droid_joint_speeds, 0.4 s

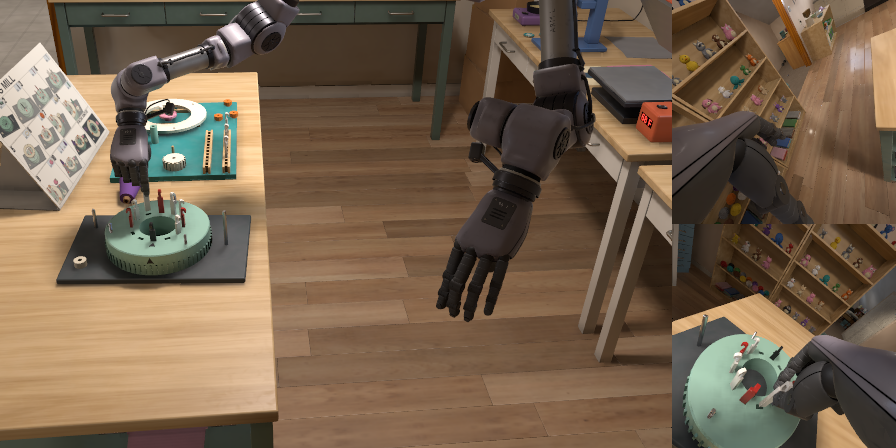R joints 19 26 64 62 -66 -66, 522 -401 130, 3 6 -100, 70 71 7, 0, tips 15 39 124, 21 54 125, 5 45 62, -12 43 56, -28 40 51. L joints 24 25 91 24 -78 0, 592 424 327, 0 0 -100, -100 0 0, 96, tips 15 12 123, 26 -105 124, 5 -106 125, -16 -106 122, -40 -102 103. Torso joints 787. Base. Camera 1349 760 947, -67 -51 -55, -62 78 3

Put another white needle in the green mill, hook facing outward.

[0.04, -0.01, -0.10, 0.04, 0.01, -0.07, 1.00, 0.000, 0.000, 0.000, 0.000, 0.000, 0.000, 0.000, 0.000, 0.000, 0.000, 0.000, 0.000, 0.000, 0.000, 0.000, 0.00, 0.00, 0.00, 0.00, 0.00, 0.00, 0.00, 0.000, 0.000, 0.000, 0.000, 0.000, 0.000, 0.000, 0.000, 0.000, 0.000, 0.000, 0.000, 0.000, 0.000, 0.000, 0.000, 0.000, 0.000, 0.000]
